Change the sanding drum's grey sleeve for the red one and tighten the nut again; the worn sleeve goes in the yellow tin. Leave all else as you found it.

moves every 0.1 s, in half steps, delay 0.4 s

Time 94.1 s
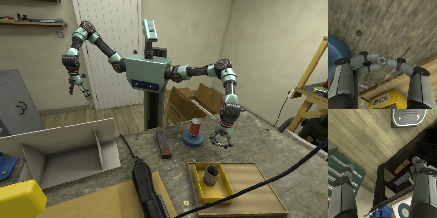C532 R362627476500600500596500472126t500425646i512574647m488574647e361532547 L588654402500600500581500441008t500515629i512487630m488492630e595566477

L450416530502444501500
L447422532502436501500i500505497
L443434535500432500500t500496498
L442452534500432500500
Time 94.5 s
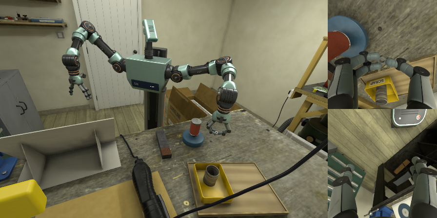C532 R362627476500600500596500472126t500425646i512574647m488574647e361532547 L581636406500600499594500467008t500515629i512487630m488492630e597563483

L443468535500432500500
L445486532499434502500
L448498531499436502500
L459510525501448503500
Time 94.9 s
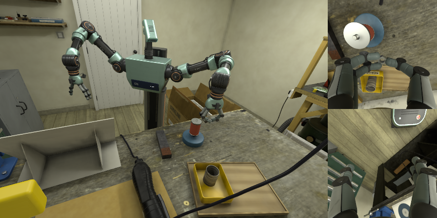C532 R362627476500600500596500472126t500425646i512574647m488574647e361532547 L569619413501600499599500516008t500515629i512487631m488492630e595555488

L471516519501462503500
L481522511499476502500
L492522507
L498516504
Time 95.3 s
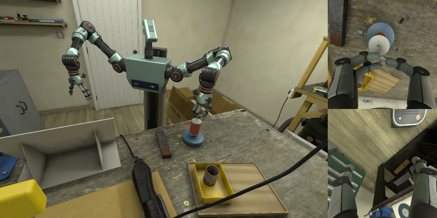C532 R362627476500600500596500472126t500425646i512574647m488574647e361532547 L558617419501600500582500558008t500514629i512487631m488492630e592549490

hold
hold
hold
hold
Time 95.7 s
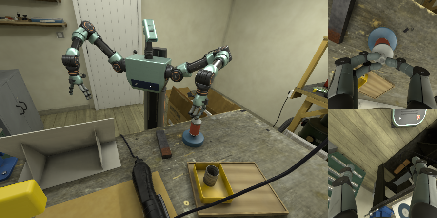C532 R362627476500600500596500472126t500425646i512574647m488574647e361532547 L554621421500600500573500569008t500514629i512487631m488492630e593549490

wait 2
L502498501
L504498500
L504502500
L502504501
L501506503
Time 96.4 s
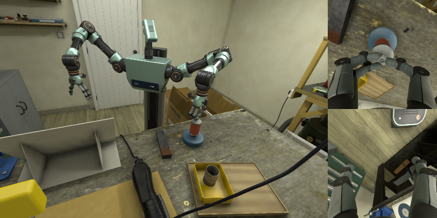C532 R362627476500600500596500472126t500425646i512574647m488574647e361532547 L554622421500600500573500569008t500514629i512487631m488492630e593550489

L501506503
L501506503
L499506502
L499506502
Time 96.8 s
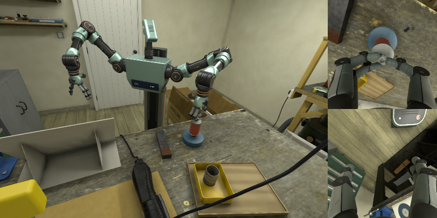C532 R362627476500600500596500472126t500425646i512574647m488574647e361532547 L555623420500600500573500569008t500514629i512487631m488492630e593551489

L501506503
L500506504
L501506503t500498499m500503498
L501506503
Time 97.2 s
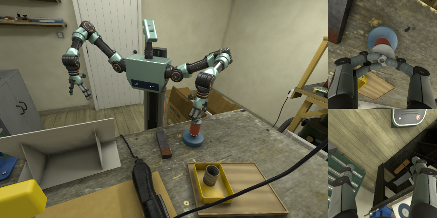C532 R362627476500600500596500472126t500425646i512574647m488574647e361532547 L555624420500600500573500569008t500514629i512487631m488492630e594552489

L501498503t500497499
Lt500496499
Lt500495498
hold
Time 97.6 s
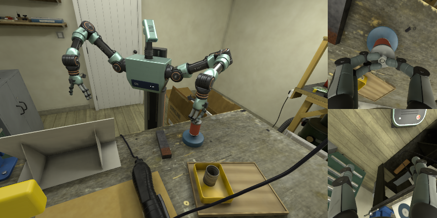C532 R362627476500600500596500472126t500425646i512574647m488574647e361532547 L555626420500600500573501569008t500515629i512488630m488492630e594553488

hold
hold
L501498503500502500500t500496498
L499498502500520500500
L499498502500544500500t500495498
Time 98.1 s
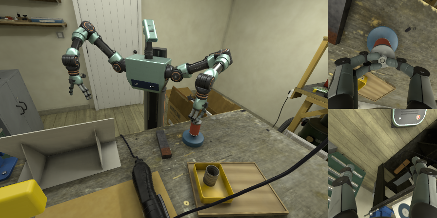C532 R362627476500600500596500472126t500425646i512574647m488574647e361532547 L555626420500600500573500569009t500515629i512487630m488492630e594553488

L499498502501574498500i500506497
L497498501501598498500
L497498501500608500500m500504498
L497498501502610501500t500494497
L497498501502608501500t500493496i500507496m500505497
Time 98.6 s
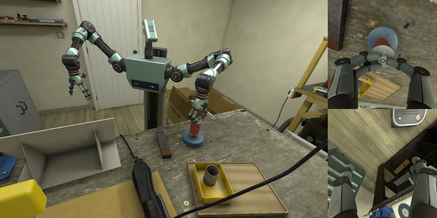C532 R362627476500600500596500472126t500425646i512574647m488574647e361532547 L555626420500600500585501552009t500515629i512487630m488492630e594553488

L497498501500610500500
L497498501500612500500
L497498501500610500500t500493496
L496498500500610500500
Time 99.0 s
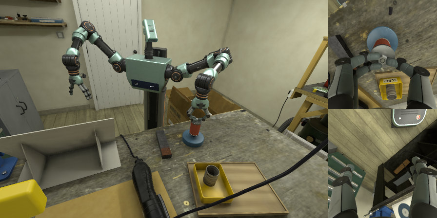C532 R362627476500600500596500473126t500425646i512574647m488574647e361532547 L555626420500600500599500489008t500516630i512488630m488492630e593551488

L495498502500612500500
L496498503500610500500
L496498503500608500500
L496498503499610502500
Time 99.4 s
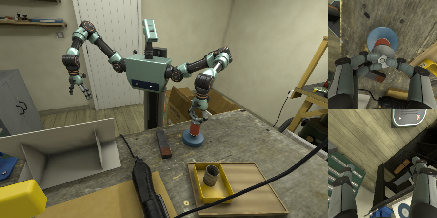C532 R362627476500600500596500473126t500425646i512574647m488574647e361532547 L554626420500600500556500417008t500515629i512487630m488493630e592550488

L496498503499610502500
L496500503500608500500
L496500503500608500500
L496498503500610500500
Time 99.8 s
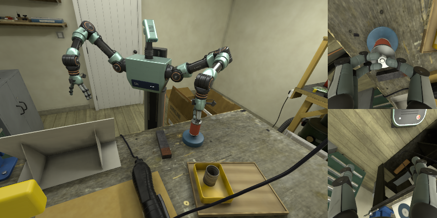C532 R362627476500600500596500473126t500425646i512574647m488574647e361532547 L554626420500600500491500400008t500515629i512487630m488493630e593550488

L496498503501608503500
L496500503500610500500
L497500501500610500500
L497498501500610500500
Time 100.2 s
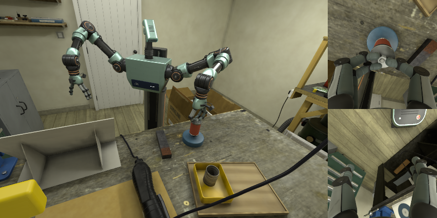C532 R362627476500600500596500472126t500425646i512574647m488574647e361532547 L554626421500600500418500443008t500514629i512487630m488492630e593551488

L497498501501610503500
L497500501501610503500
L496500500500610500500
L495498502500610500500
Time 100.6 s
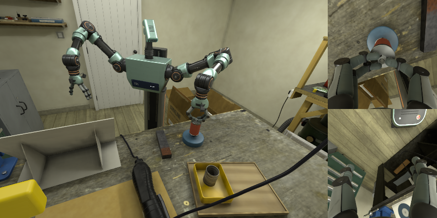C532 R362627476500600500596500472126t500425646i512574647m488574647e361532547 L555626421501600500401501517008t500514629i512487630m488492630e593551488

L495498502502608501500
L495498502502608501500
L495498502500604500500t500495498i500506497m500504498
L494498504499588502500t500498499i500502499m500501499
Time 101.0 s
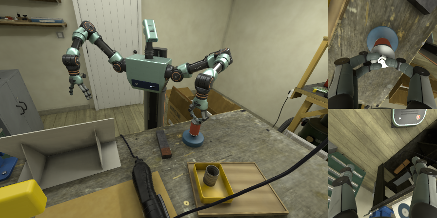C532 R362627476500600500596500472126t500425646i512574647m488574647e361532547 L555626421501600500442501582008t500514629i512487630m488492630e594552488

L494498504502566501500t500501500i500499500m500499500
L494498504502538501500t500502500i500497500m500497500
Lt500503499i500496500m500496500
Lt500504499i500495500m500495500
